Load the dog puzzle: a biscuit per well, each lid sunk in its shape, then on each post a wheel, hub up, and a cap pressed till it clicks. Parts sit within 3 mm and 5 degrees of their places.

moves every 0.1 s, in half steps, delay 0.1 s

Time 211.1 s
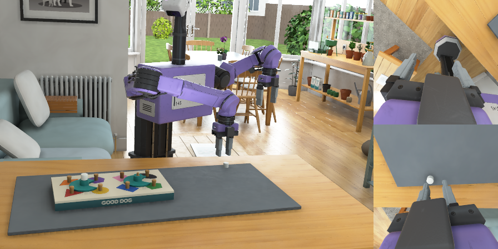C516 R546653685499600500410499457033e470575654 L597614760500600500427500432094e600569844

R520520511499490498500e520516502
R509518507e511514500
Re504504500
R500506500
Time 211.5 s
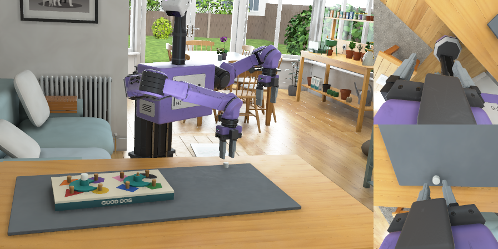C516 R549656687500600500412500452033e476578654 L597614760500600500427500432094e600569844

hold
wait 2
R497512499
R496522500
R496532500
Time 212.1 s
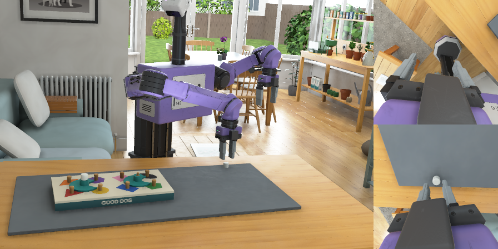C516 R549657686500600500412500452033e476578654 L597614760500600500427500432094e600569844

R497532499
R500526500
R500520500
hold
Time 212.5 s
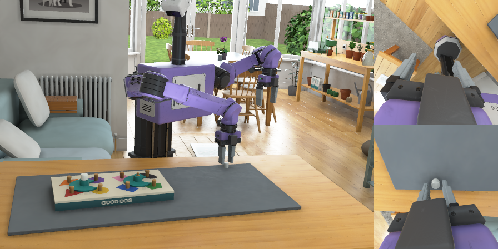C516 R549662686500600500412500452033e476580654 L597614760500600500427500432094e600569844

hold
hold
R500500500500500500467
hold
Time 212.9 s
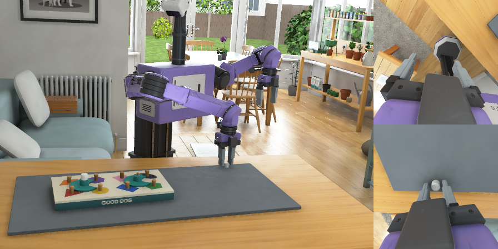C516 R549663686500600500412500452033e476580654 L597614760500600500427500432094e600569844

hold
hold
R500498500
R494484496e487502495
R486468488e475494493
